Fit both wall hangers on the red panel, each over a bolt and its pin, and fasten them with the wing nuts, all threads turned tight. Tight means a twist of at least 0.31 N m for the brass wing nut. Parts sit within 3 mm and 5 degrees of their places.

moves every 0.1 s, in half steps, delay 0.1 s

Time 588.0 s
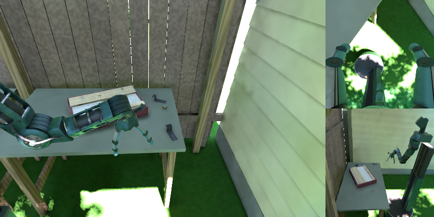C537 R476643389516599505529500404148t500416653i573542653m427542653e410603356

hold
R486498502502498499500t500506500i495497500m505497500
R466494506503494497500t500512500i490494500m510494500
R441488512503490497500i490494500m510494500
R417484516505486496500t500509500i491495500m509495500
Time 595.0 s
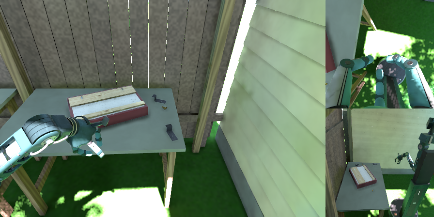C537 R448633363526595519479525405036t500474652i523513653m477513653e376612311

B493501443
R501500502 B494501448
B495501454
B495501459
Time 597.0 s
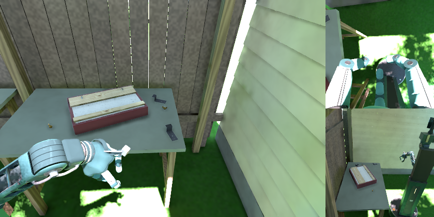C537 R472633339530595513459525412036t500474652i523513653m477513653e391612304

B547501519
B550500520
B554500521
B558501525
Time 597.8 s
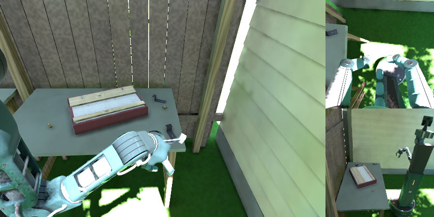C537 R511633352528595517472525407036t500474652i523513653m477513653e432612304

B571502535
B572502537
B573502537
B575502537
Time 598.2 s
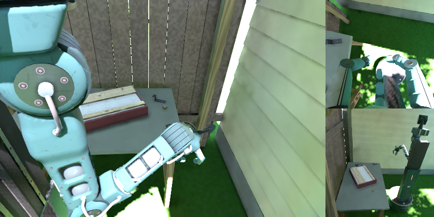C537 R536633364526595520482525405036t500474652i523513653m477513653e462612309

B577502538
B577503538
B576503538
B576503537
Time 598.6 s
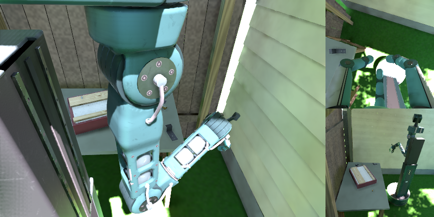C537 R564633382523595523495525403036t500474652i523513653m477513653e501612319

B576502536
B576503536
B575503537
B573503536
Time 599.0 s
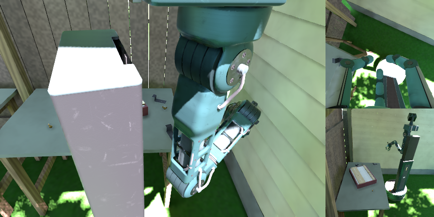C537 R584633398520595525504525403036t500474652i523513653m477513653e524612328

B571502534
B569502533
B567502533
B565502532
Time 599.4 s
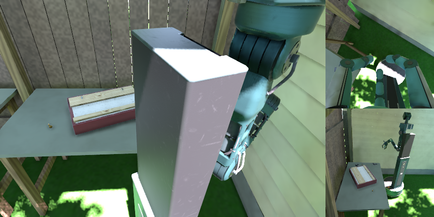C537 R606633420517595527515525404036t500474652i523513653m477513653e558612345

B562502530
B559502528
B555502527
B551502524
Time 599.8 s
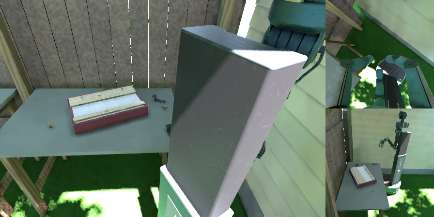C537 R619633436515595529522525406036t500474652i523513653m477513653e574612356

B548501522
B544501520
B540501519
B536501517
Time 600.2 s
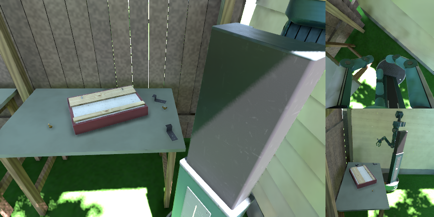C537 R630633451513595530529525408036t500474652i523513653m477513653e591612368

R501500498 B531501513
B526501511
B521501509
B517500506
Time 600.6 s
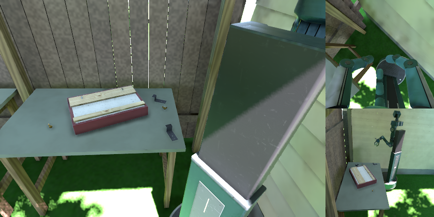C537 R636633461512595530533525409036t500474652i523513653m477513653e601612377

B512500504
B507500504
hold
B502500508
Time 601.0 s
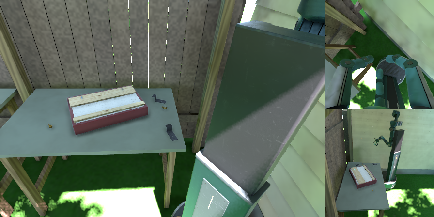C537 R639633464511595530534525409036t500474652i523513653m477513653e606612381

B503500516
B506500525
R501500503 B508501532
R501500504 B511501539
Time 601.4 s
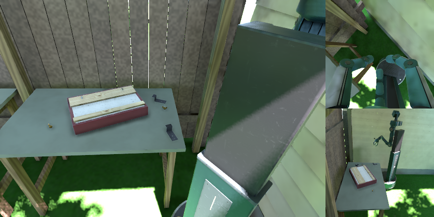C537 R634633467510595531538525411036t500474652i523513653m477513653e606612382

B513501545
B515501552
R498500499 B516501559
B518501565
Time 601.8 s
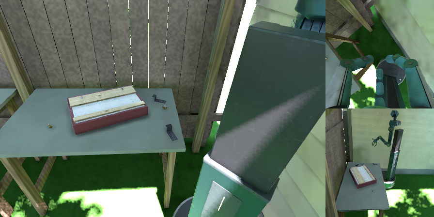C537 R622633478505595532553525419036t500474652i523513653m477513653e609612390

B519502569
B520502574
B521502577
B522502579
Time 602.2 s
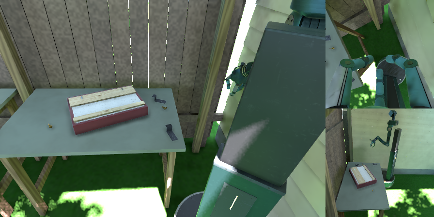C537 R604633488497595532569525432036t500474652i523513653m477513653e610612399

B523502582
B523502583
B522502583
R498500501 B522502582
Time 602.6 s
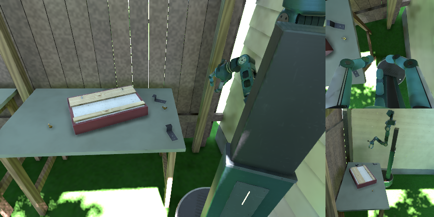C537 R584633494491595531582525449036t500474652i523513653m477513653e610612407

B522502581
B521502578
B520502574
B519502570
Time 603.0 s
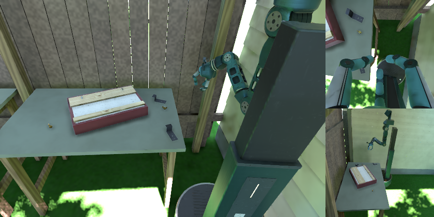C537 R558633496483595527593525472036t500474652i523513653m477513653e606612420

B517502565
B515502559
B514502553
R502500498 B512502546
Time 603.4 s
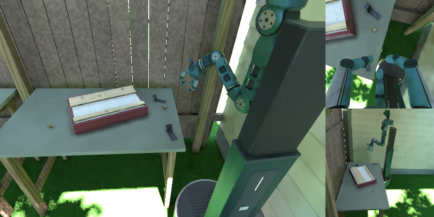C537 R541633493478595524596525490036t500474652i523513653m477513653e601612427

R502500500 B510502538
B508501531
B506501523
B503501514
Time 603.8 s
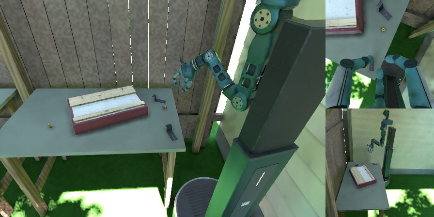C537 R533633490476595522597525498036t500474652i523513653m477513653e599612430

R502500500 B501501507
hold
hold
hold
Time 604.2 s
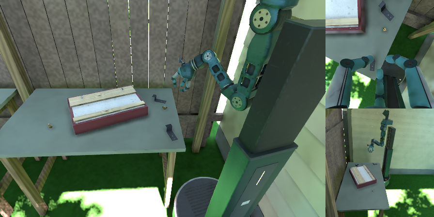C537 R532633490476595522597525499036t500474652i523513653m477513653e599612430

hold
hold
hold
hold
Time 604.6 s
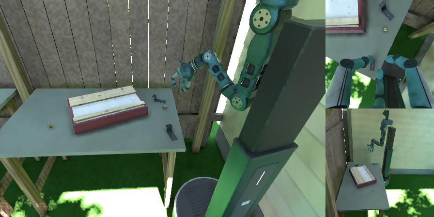C537 R532633490476595521597525500036t500474652i523513653m477513653e599612430

B500500500 E503500
E521498
E552496
E585494
E607492
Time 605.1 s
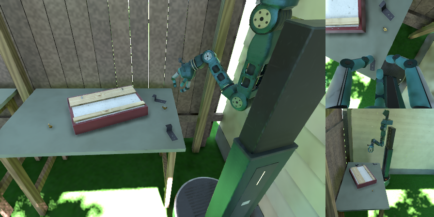C537 R532633490476595522597525500036t500474652i523513653m477513653e599612430

E611492
E595493
E563496
hold
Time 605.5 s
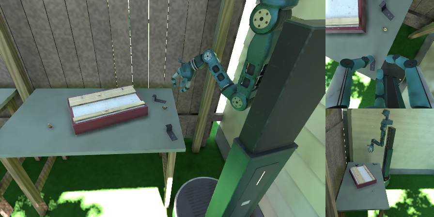C537 R532633490476595521597525500036t500474652i523513653m477513653e599612430

hold
hold
hold
hold
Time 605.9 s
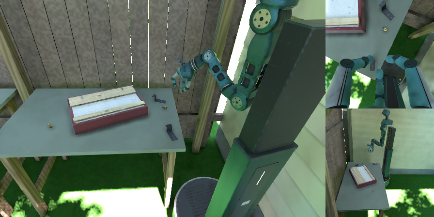C537 R532633490476595522597525500036t500474652i523513653m477513653e599612430

hold
R497492512500502500500
R492484526499506502500
R486474543499510502500
R481468557499514502500
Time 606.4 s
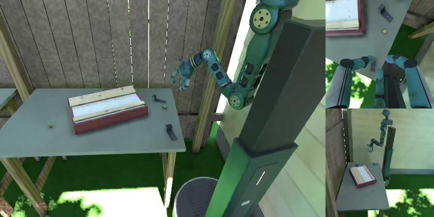C537 R531630495476594522597526496036t500474652i523513653m477513653e595612435

R477462576501518503500
R472460589499522504500
R471460596499524504500
R469462597498524506500
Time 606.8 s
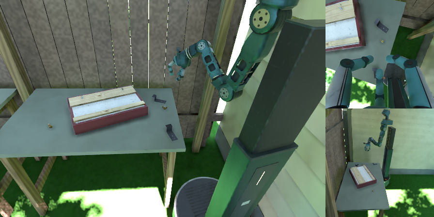C537 R525622513477594525594528481036t500474652i523513653m477513653e585610450

R468466599498524506500
R469470602501524506500
R467474601501524506500
R468480599498524506500
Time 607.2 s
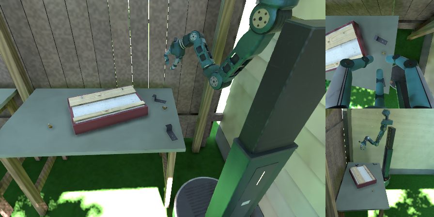C537 R518615534478594528588531464036t500474652i523513653m477513653e576603465

R470486593498522506500
R474492583498520506500
R481498562498516503500
R488502540499510502500
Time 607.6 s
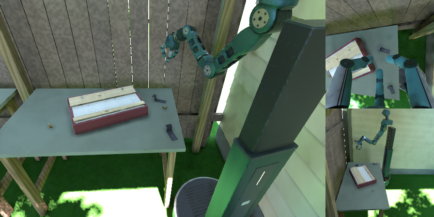C537 R513613550478593528581533452036t500474652i523513653m477513653e571596474

R495502518
hold
hold
hold
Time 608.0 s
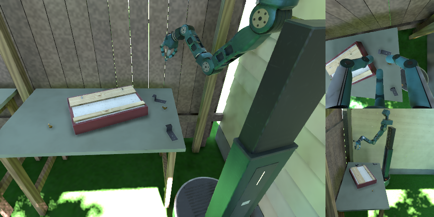C537 R512613554479593529580533450036t500474652i523513653m477513653e570593478

hold
R500506500
R500512500e500512500
R500522500e499524502
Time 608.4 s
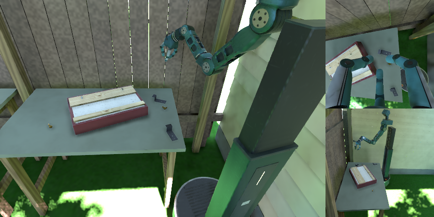C537 R512615554479593529580534450036t500474652i523513653m477513653e570594477

R500530500e499532502
R500536500e500538500
R500544500e501542498
R500552500e502544497
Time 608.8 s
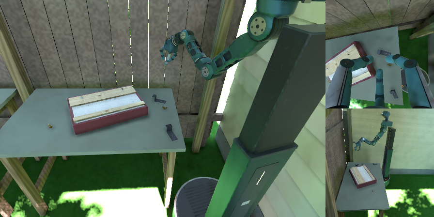C537 R512623554479593529580534450036t500474652i523513653m477513653e570602477

R500550500e502542497
R500542500e500540500
R500538500e499540502
R500540500e500542500
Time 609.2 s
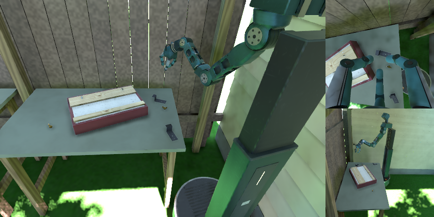C537 R512631554479593529580534450036t500474652i523513653m477513653e570609477

R500542500e500542500
R500544500e500542500
R500540500e500542500
R500542500e500542500
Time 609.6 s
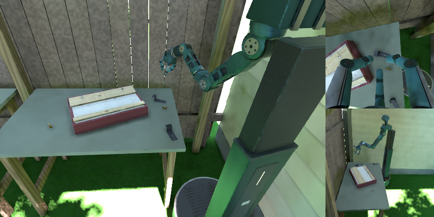C537 R512640554479593529580534450036t500474652i523513653m477513653e570618477

R500540500e500542500
R500540500e500542500
R500542500e500542500
R500542500e500542500
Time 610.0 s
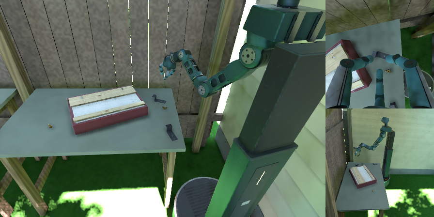C537 R512650554479593529580534450036t500474652i523513653m477513653e570629477

R500542500e500542500
R500540500e500542500
R500542500e500542500
R500542500e500542500
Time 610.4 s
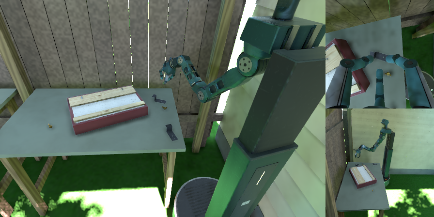C537 R512658554479593529580534450036t500474652i523513653m477513653e570636477

R500542500e500542500
R500542500e500542500
R501540498e500542500
R501540498e500542500
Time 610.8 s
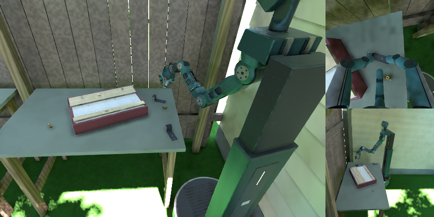C537 R512668554479593529580534450036t500474652i523513653m477513653e570647477

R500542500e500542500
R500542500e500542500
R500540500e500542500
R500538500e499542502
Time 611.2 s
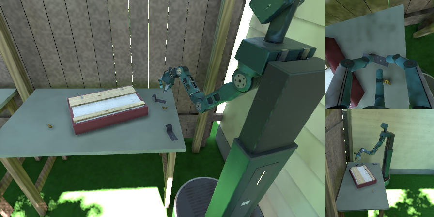C537 R512677554479593529580534450036t500474652i523513653m477513653e570656477

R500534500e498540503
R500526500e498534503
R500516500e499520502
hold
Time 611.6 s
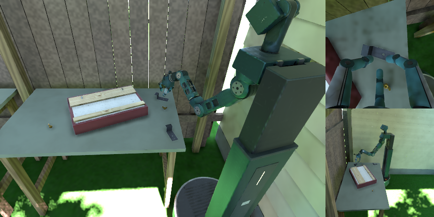C537 R512683554479593529580533450036t500474652i523513653m477513653e570663478

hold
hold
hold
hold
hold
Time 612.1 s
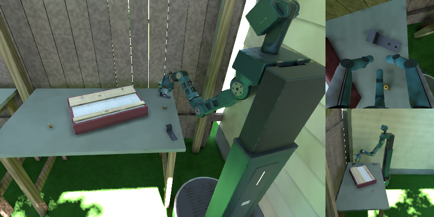C537 R512683554479593529580534450036t500474652i523513653m477513653e570663477

hold
R505496511502498497500
R512492522504496493500
R521490533505494489500
R526492541505492484500
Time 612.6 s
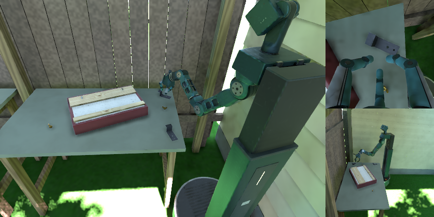C537 R515682558483594531583531453036t500474652i523513653m477513653e569661480

R530498549508492481500
R531504551509492479500
R524506540506494480500
R514506526504496486500
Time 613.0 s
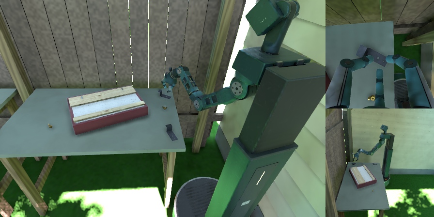C537 R521682568494594535589521459036t500474652i523513653m477513653e569655486

R507506512503498492500
R504502505
hold
hold
hold
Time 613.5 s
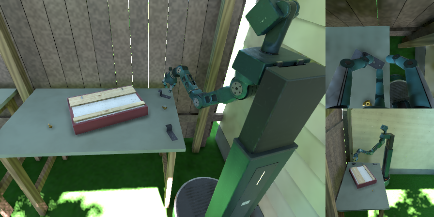C537 R522682570497593536590518460036t500474652i523513653m477513653e568654487

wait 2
R498522499
R499542497
R499552497
R500546500
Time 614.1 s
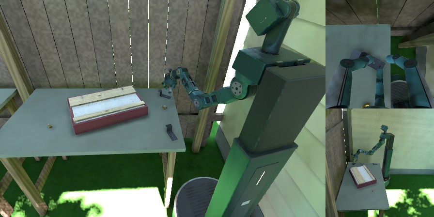C537 R522687570497593535590518460036t500474652i523513653m477513653e569656486

R500536500
R500524500
R500518500
R500516500
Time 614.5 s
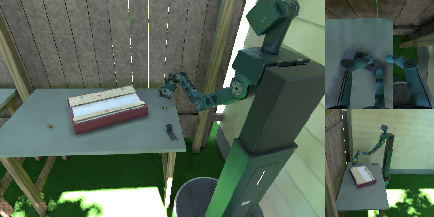C537 R522695570497593536590518460036t500474652i523513653m477513653e570657485

hold
R500510500
Rm495503502
Rm493504503
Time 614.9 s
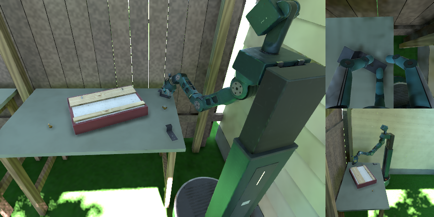C537 R522696570497593536590519460032t500474652i523513653m482510650e570657485

hold
Rm491505504
R502508497m490506504
R498508482494500498500
R495510463489500498500m489506504
R492512454489498498500m488507504
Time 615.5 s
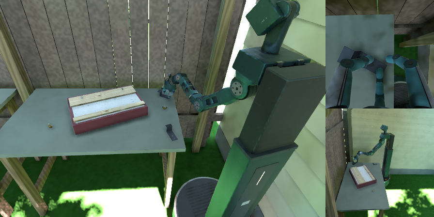C537 R521696566497594533590517460033t500474652i523513653m481511651e569658483

R491512448489498498500m488507504
R489512447488500497500m487507505
R491514448487500498500m487508505
R489514447491500499500
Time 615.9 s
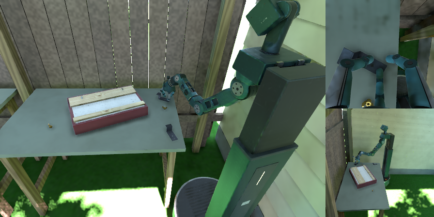C537 R519696557498596527590514459034t500474652i523513653m480512651e569661480

R485514450m486508505
R474514459497500498500
R462514470m486508505
R453514484498500499500m485508505
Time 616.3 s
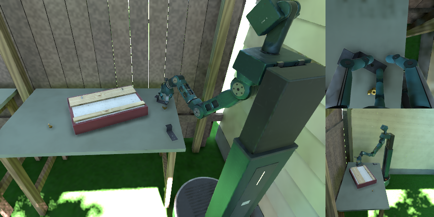C537 R514696548498597525590513459034t500474652i523513653m479512652e567663475

R449514493503500499500
R448514502507500500500
R450514507510500499500m486508504
R451514513512500500500m486508504
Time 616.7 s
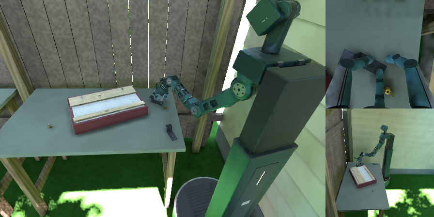C537 R503695548497596529590515459035t500474652i523513653m477513652e561660475

R455514518512500500500m486508504
R459516526514500500500
R463516531514500500500
R467516536514500500500
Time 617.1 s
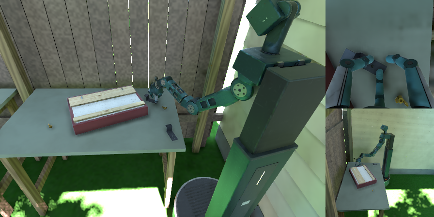C537 R495695553497593537590519461036t500474652i523513653m476514652e557657476

R472516539514500500500
R479516543514500500500m488507504
R485514545514500500500
R492516548513500502500
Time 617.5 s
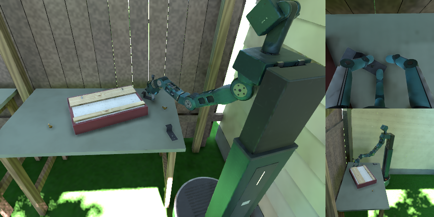C537 R490694561496588546590523463036t500474652i523513653m476514652e553651480

R499516549512500500500
R506516552510500499500
R510516550510500499500m489507504
R516516542
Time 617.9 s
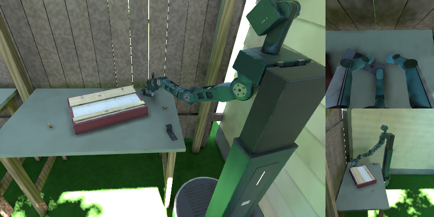C537 R489694573495584555590528465036t500474652i523513653m476514653e550642486

R517516533503500499500
R513506520
R506494506
R502474501m490506503
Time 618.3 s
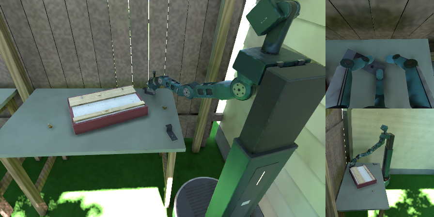C537 R491693578495583556590528466038t500474652i523513653m474515654e551638490

R501456498m493504501
R500452500m503498499
R503464499m509495497
R502480501m510494497
